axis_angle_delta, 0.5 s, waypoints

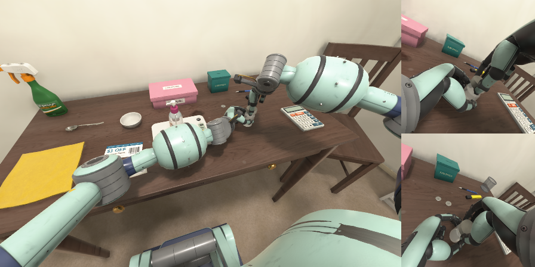R 532 -350 82, 0 1 -100, 81 -59 0, 31, tips 14 22 124, 25 67 125, 5 69 125, -10 43 56. L 532 -346 37, 0 -91 -42, -100 0 0, 33, tips 16 -22 124, 25 -69 126, 7 -70 125, -10 -43 56. Camera 122 -22 448, 66 -20 -72, -28 -96 0

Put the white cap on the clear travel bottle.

right position: 0.0 -0.3 -0.5; rotation: -0.01 0.02 -1.00 49.4; gripper: 1.7; thumb: 0.2 3.5 -1.2; index: -0.4 -1.6 -0.4; middle: 0.0 -1.6 -0.6; ring: 0.0 0.0 0.0
left position: 0.2 0.2 -0.5; rotation: 0.50 0.61 0.61 0.5; gripper: 1.8; thumb: 0.2 -3.5 -1.2; index: -0.3 1.8 -0.5; middle: -0.1 1.8 -0.7; ring: 0.0 0.0 0.0
